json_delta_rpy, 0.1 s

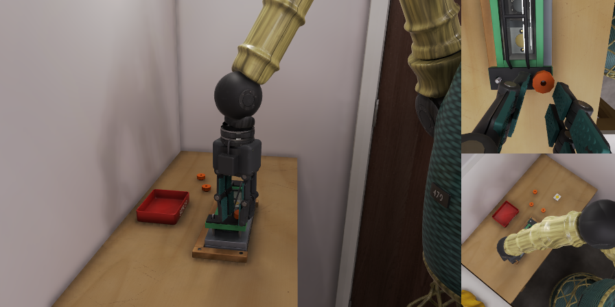R 580 -52 988, 0 1 -100, -87 49 0, 32. Camera 631 663 1364, -5 -94 -34, -100 5 1

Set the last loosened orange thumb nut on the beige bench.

{"arm": {"position": {"x": -0.1, "y": 0.6, "z": 0.0}, "rotation": {"roll": 0.2, "pitch": 0.1, "yaw": -0.2}, "grip": 0.20}}
